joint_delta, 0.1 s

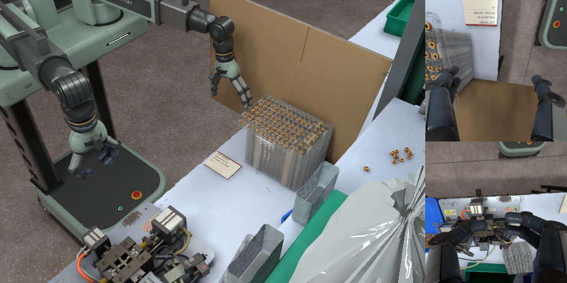R joints 12 98 140 0 -98 -102, 592 -282 272, 0 0 -100, 0 100 0, 26, tips 0 -22 129, 12 21 131, -12 21 130. L joints 9 86 79 1 -76 -9, 583 248 162, 17 0 -99, -99 0 -17, 126, tips 0 73 146, 12 -72 147, -12 -72 147. Torso joints 678. Camera 1249 -600 1034, -47 53 -71, 75 66 -1

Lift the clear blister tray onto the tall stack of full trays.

R500500500500500500501t500501500i500500500m500500500 L498501512500500503500t500500499i500500500m500500499
